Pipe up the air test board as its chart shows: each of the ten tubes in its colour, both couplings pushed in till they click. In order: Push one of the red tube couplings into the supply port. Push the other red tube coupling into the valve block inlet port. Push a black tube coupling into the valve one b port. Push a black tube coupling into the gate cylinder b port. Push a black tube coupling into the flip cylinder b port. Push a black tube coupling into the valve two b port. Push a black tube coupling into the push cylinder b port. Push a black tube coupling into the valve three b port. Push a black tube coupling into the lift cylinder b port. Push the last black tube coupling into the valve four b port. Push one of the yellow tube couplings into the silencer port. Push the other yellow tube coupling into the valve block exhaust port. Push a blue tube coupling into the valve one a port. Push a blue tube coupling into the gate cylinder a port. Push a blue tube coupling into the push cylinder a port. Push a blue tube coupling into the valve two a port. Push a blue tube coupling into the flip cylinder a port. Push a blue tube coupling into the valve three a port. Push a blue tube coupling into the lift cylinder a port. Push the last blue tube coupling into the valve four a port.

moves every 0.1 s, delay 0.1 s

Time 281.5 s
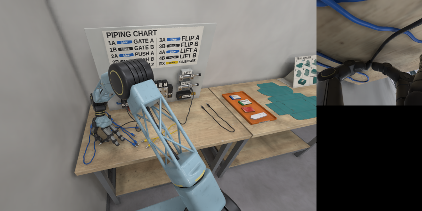C539 R409683377501589455596487476012t500479658i530624657m500514660r470625657e476552346 E484540

Rt500504499i500496504m500496498r500497503
Ri500495505r500497503
R500501500i500495504r500496504
R500502500t500503499i500498501m500497499r500498501
Rt500504499m500496499r500499501
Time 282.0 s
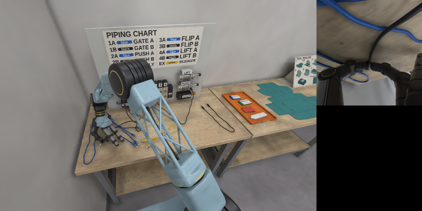C539 R408683377501589455596487476008t500481657i530618663m500513659r470620661e476552346 E484540

R500502500m500495499
R500503500t500504498i500505496m500494498r500502498
Rt500504498i500505496m500493497r500501499
hold
Rt500505498i500503498m500492497r500497502
